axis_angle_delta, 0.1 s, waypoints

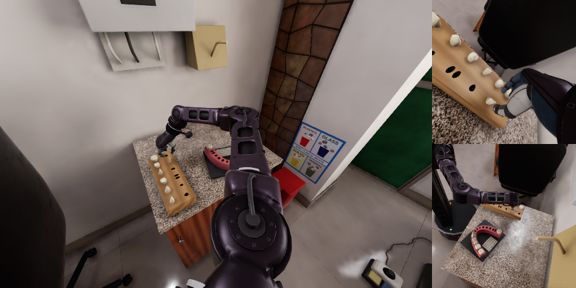R 463 -450 96, 9 -10 -99, 61 79 -3, 17, tips 13 19 104, 13 60 105, 5 37 63, -8 34 55, -18 32 50. Base. Head -69 39. Camera 83 -83 543, 28 -72 -63, -93 -37 0

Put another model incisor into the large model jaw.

position: 0.2 0.1 -0.5; rotation: -0.27 -0.71 0.65 0.6; gripper: 1.6; thumb: 0.0 0.0 0.0; index: 0.0 0.0 0.0; middle: 0.0 0.0 0.0; ring: 0.0 0.0 -0.1; little: 0.0 0.0 0.0
base: 0.0 0.1 0.1
head: 0.2 0.0
